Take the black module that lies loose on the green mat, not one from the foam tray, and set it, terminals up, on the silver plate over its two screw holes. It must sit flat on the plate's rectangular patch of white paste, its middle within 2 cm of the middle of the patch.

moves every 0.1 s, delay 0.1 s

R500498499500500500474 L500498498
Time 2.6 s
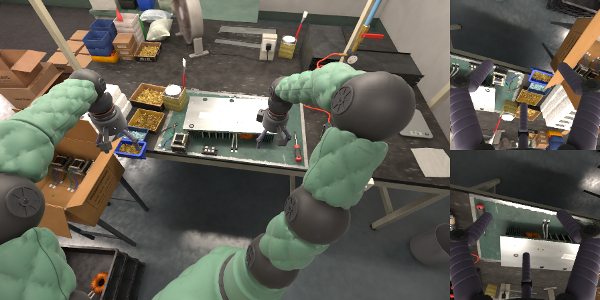C555 R541669377500600500420500440102e550558305 L413650359500600500420500440102e421573273

R493502501500497500500
R481507505501494499500
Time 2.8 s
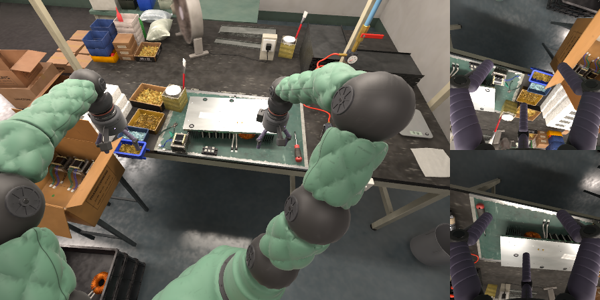C555 R540669377500600500420500440102e550558306 L413650359500600500420500440102e421573273

R466514510501489499500
R454520515502484498500 L499499499
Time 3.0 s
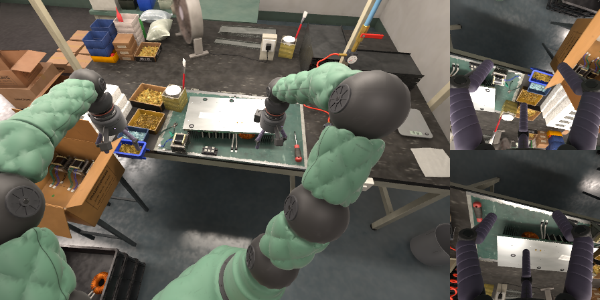C555 R536671379501600500424501435076e549559308 L412650359500600500420500440102e421573273

R447524518502481498500
R444526519503480498500
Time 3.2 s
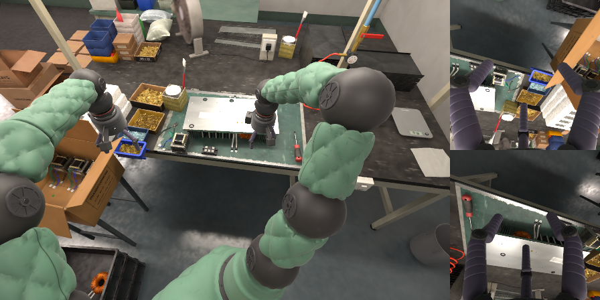C555 R527676382502600501431502428076e546561314 L412650359500600500420500440102e421573273

R443527519503480498500
R444529519503480499500
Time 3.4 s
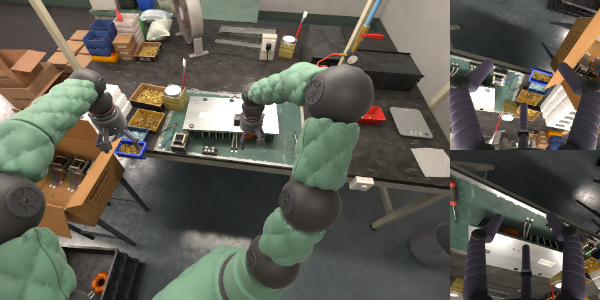C556 R518680385503600503440504420076e542564320 L412650359500600500420500440102e421573273

R444530519504480499500
R445532519504480499500
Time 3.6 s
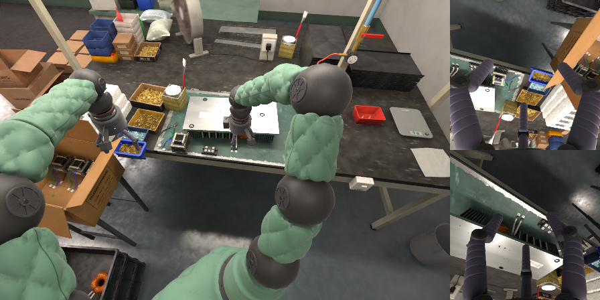C555 R508686389503600505450506414076e537568326 L413650359500600500420500440102e421573273

R446533519504480499500
R448535519503480499500
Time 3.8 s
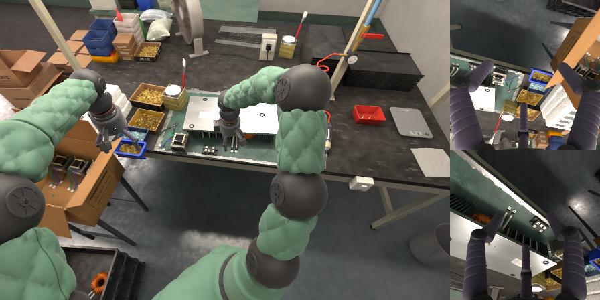C556 R499691392504600507461508408076e532573332 L413650359500600500420500440102e422573273

R450538519503480500500
R452541519504480500500
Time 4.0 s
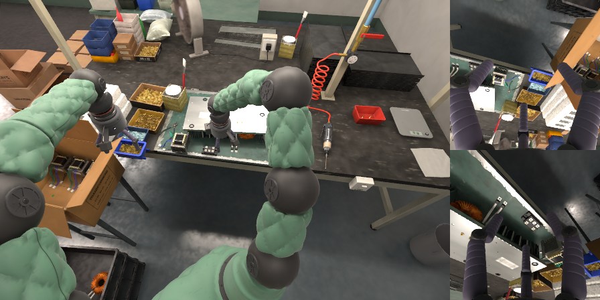C556 R490698396503600509472509405076e526578337 L413650359500600500420500440102e422573272

R459543517503484500500
R468545514503490500500
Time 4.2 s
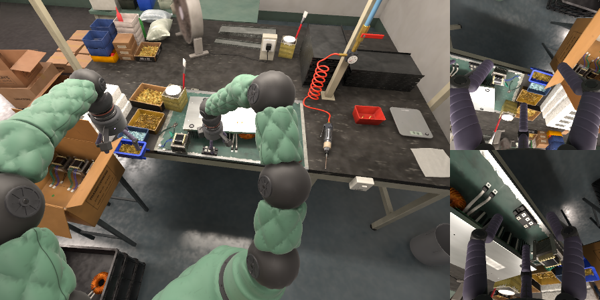C556 R483706399502599511482511402076e520584342 L413650359500600500420500440102e422573272

R479541510
R489535506
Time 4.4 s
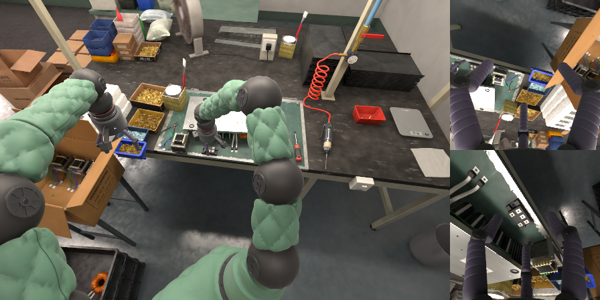C556 R478713401502599512486512402076e516591346 L413650359500600500420500440102e422573272

R496523504
R500511501
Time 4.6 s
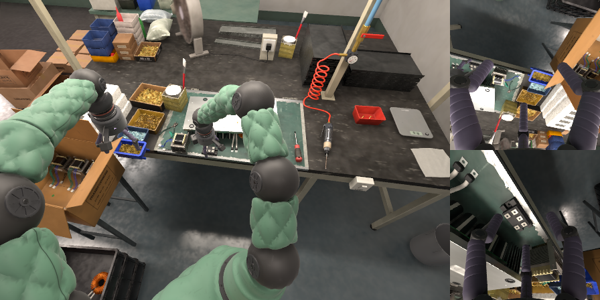C556 R477719402502599512486512402076e515594347 L413650359500600500420500440102e422573272

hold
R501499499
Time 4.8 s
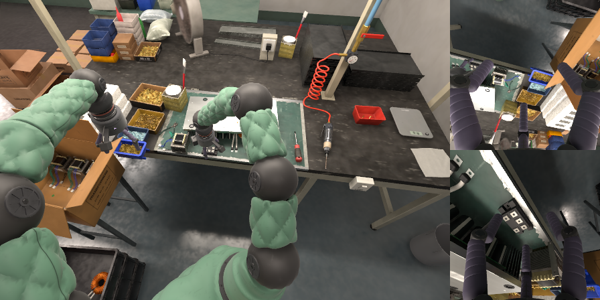C556 R477720402502599512486512402076e515595348 L413650359500600500420500440102e422573272

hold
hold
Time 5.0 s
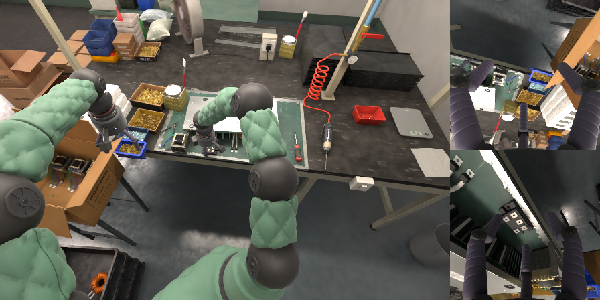C556 R477720402502599512486512402076e515595348 L413650359500600500420500440102e422573272

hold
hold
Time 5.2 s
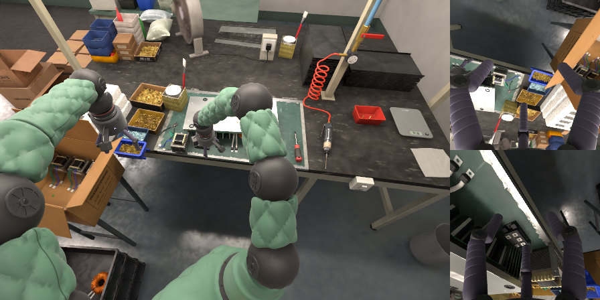C556 R477720402502599512486512402076e515595348 L413650359500600500420500440102e422573272

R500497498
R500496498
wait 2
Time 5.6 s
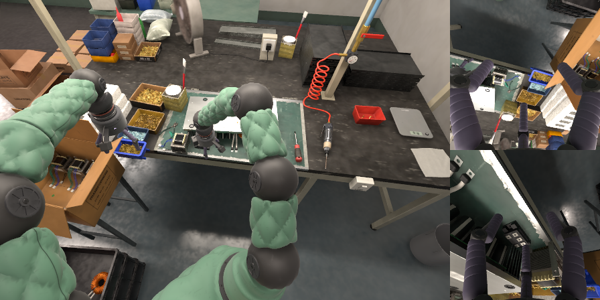C556 R477719402502599512486513402076e515595348 L413650359500600500420500440102e422573272

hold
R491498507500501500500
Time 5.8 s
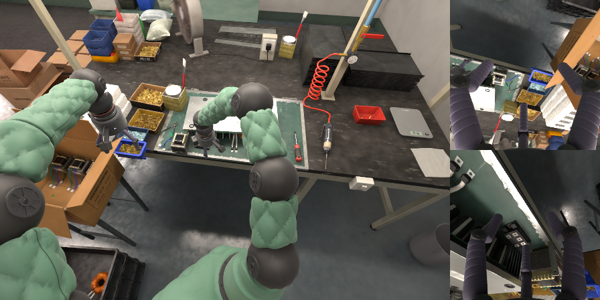C556 R477719402502599512486512402076e515595348 L413650359500600500420500440102e422573272

R482499516500502500500
R474502524500503500500
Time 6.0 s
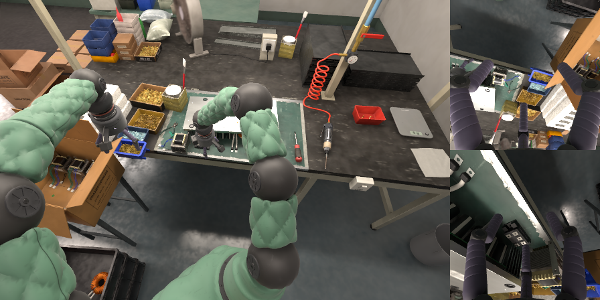C555 R475719405502599512485512402076e513596349 L413650359500600500420500440102e422573273

R473507526499503500500
R480514520
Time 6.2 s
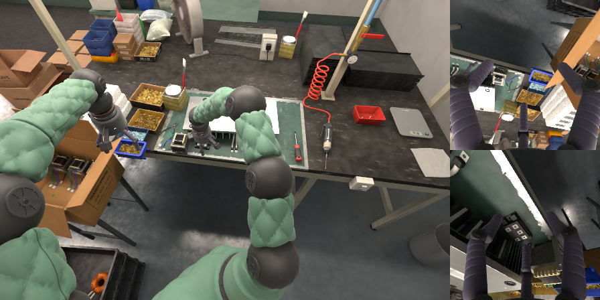C556 R470720409502599512483512402076e510601351 L413650359500600500420500440102e422573272

R489520512
R497520504
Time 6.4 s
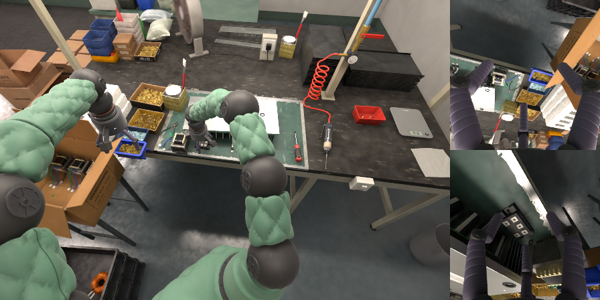C556 R468724412502599511482511402076e507606352 L413650359500600500420500440102e422573272

R500516502
R500509501
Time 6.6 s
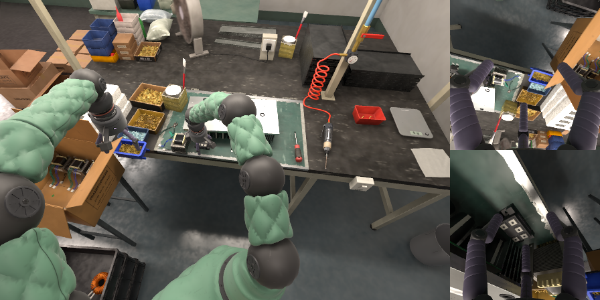C556 R468727412502599511482511402076e507608353 L413650359500600500420500440102e422573272

R500505500501500500473
hold
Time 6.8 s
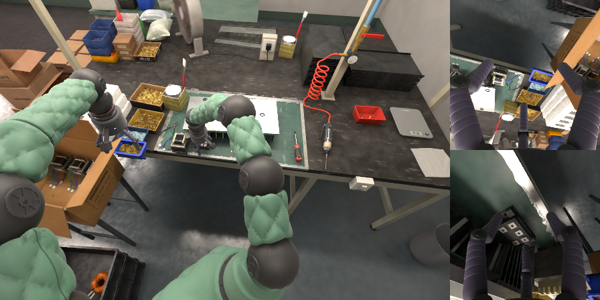C556 R468729413502599511482511402076e506609353 L413650358500600500420500440102e422573272

R500500498
hold
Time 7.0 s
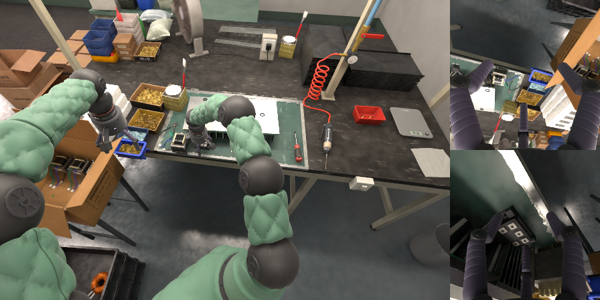C556 R468729413502599512482512402073e506610353 L413650359500600500420500440102e422573272

hold
hold
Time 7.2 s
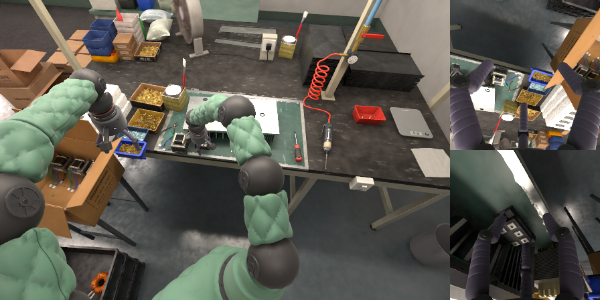C556 R468729413502599512482512402065e506610354 L413650359500600500420500440102e422573272

hold
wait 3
R500499499
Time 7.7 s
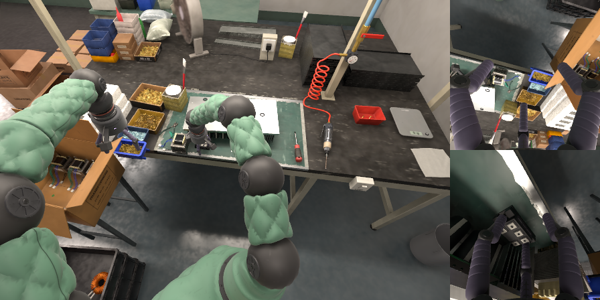C556 R468729413502599512482512402064e506610354 L413650359500600500420500440102e422573272

hold
R500492495
R499481490
R498464485
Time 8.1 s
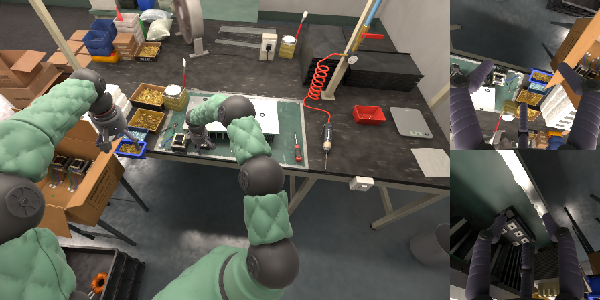C556 R468728411502599511482512402064e507608353 L413650358500600500420500440102e422573272

R498449483
R499440484500499500500
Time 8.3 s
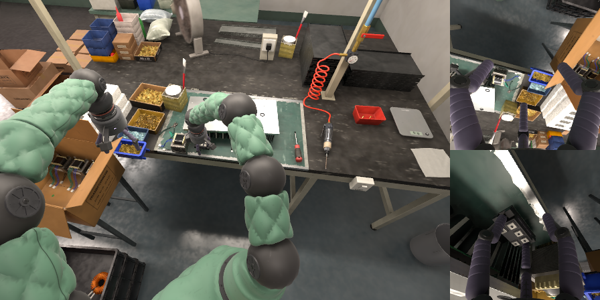C556 R467723409502599512482512402064e508601350 L413650358500600500420500440102e422573272

R499436488500498500500
R501438501500497500500
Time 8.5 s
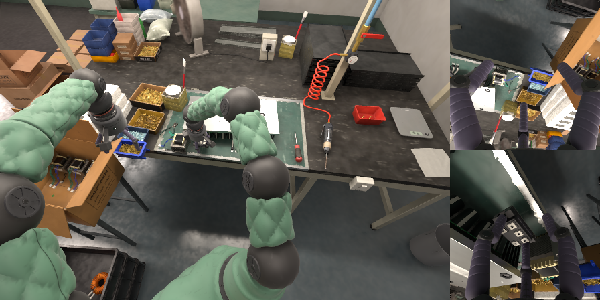C556 R467713407502599512483512402064e510594347 L413650359500600500420500440102e422573272

R504442516500497500500
R507454533500497500500
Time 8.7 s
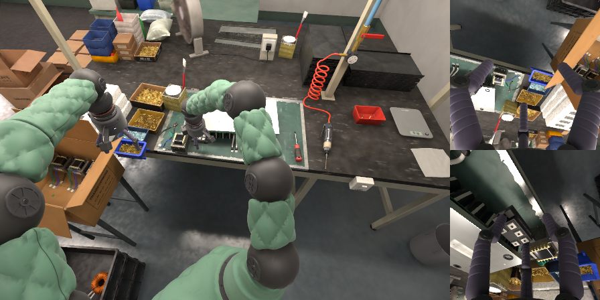C555 R467703408502599512485512402064e511589345 L413650359500600500420500440102e422573273

R510467547500496500500
R511483555500496500500
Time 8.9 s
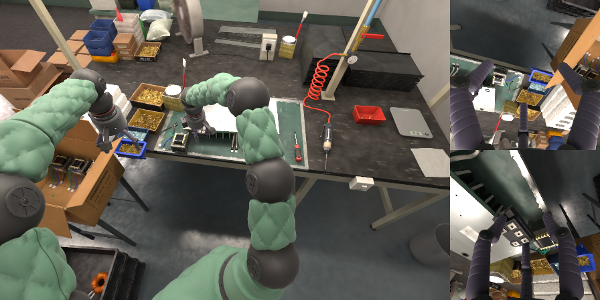C555 R469695414502599512486512402064e512590346 L413650359500600500420500440102e422573273

R512492560500496500500
R512499558501496500500
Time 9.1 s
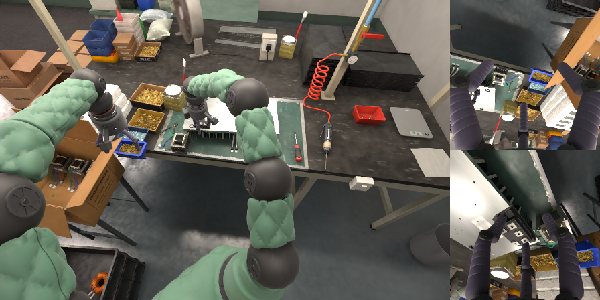C556 R470693423501599511489511401064e510596349 L413650359500600500420500440102e422573272

R511504553501496500500
R509509540
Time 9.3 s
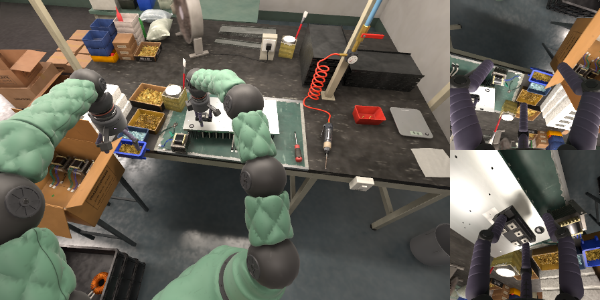C556 R473693433501599511491511401064e509604353 L413650358500600500420500440102e422573272

R506513527
R503512514502499500500
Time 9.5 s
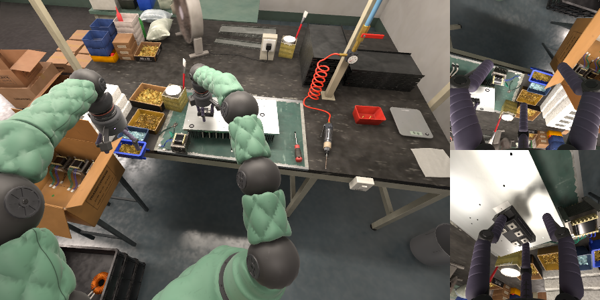C556 R474695440501599511493511401064e507612356 L413650358500600500420500440102e422573272

R501507506
hold
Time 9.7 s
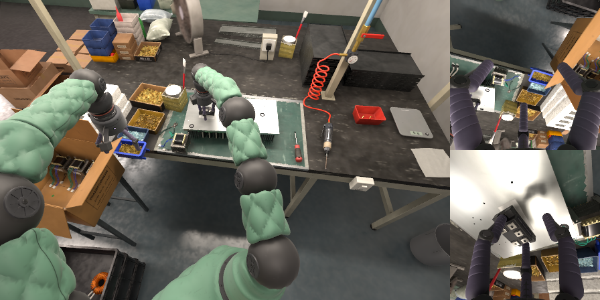C556 R475698443501599512493512401064e507615357 L413650358500600500420500440102e422573272

hold
R500497498500500500500
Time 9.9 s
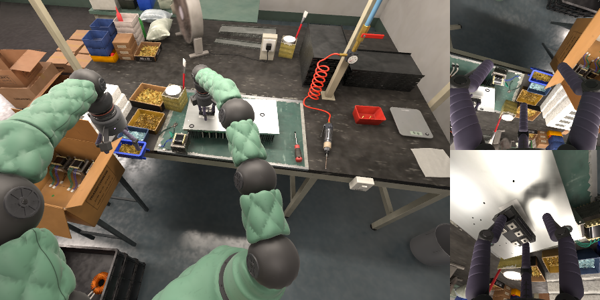C556 R475698444501599512494512401064e507615357 L413650358500600500420500440102e422573272

hold
hold
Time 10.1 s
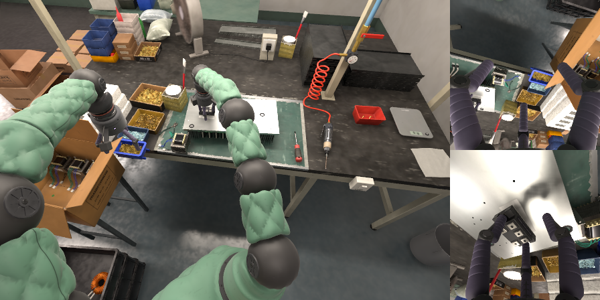C556 R475698444501599512494512401064e506616357 L413650358500600500420500440102e422573272

hold
hold
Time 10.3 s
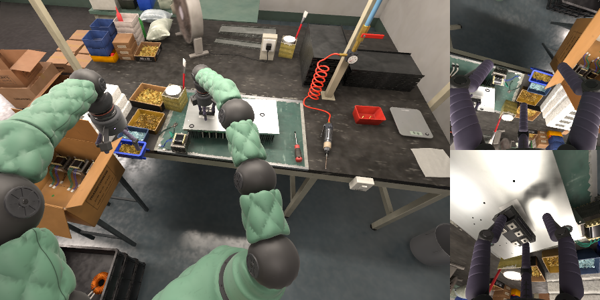C556 R475698444501599512494512401064e506616357 L413650358500600500420500440102e422573272

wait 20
R500502497
R499506497
R499509497
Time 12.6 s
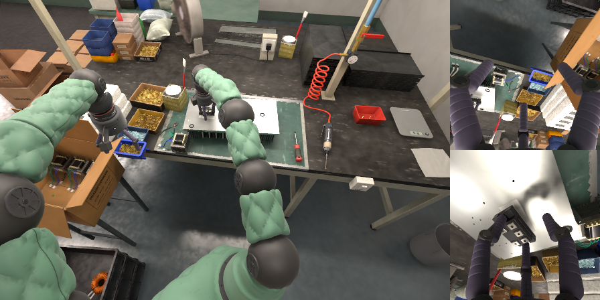C556 R475699443501599512494512401064e506616357 L413650358500600500420500440102e422573272

R499508498
R500506498
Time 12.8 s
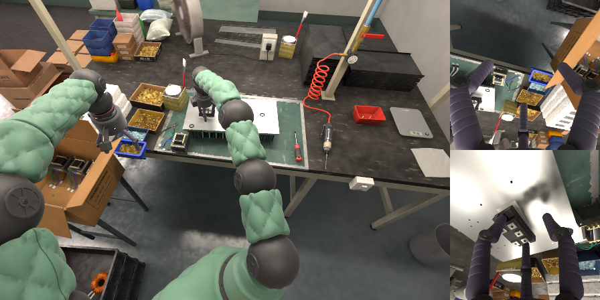C556 R474701443501599512494512401064e506617357 L413650358500600500420500440102e422573272

R501504498
R501502498
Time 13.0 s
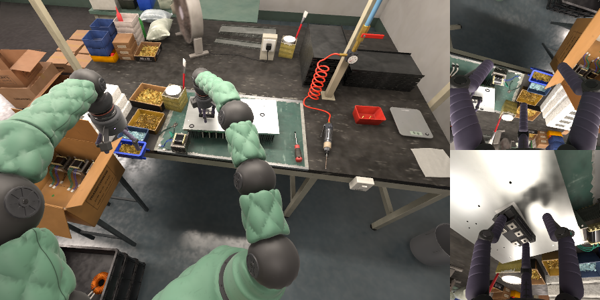C556 R474703443501599512494512401064e506618357 L413650358500600500420500440102e422573272

R500501498501501499514
R500499498
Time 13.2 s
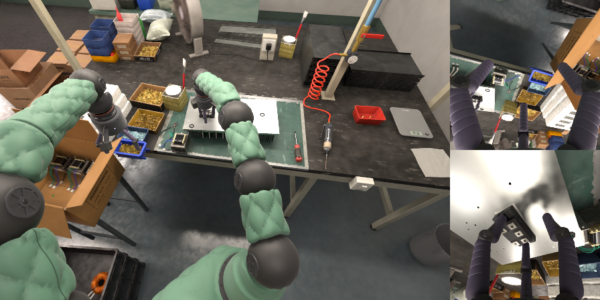C556 R474703443501599512493512401064e506618357 L413650358500600500420500440102e422573272

hold
R500498498500500500500
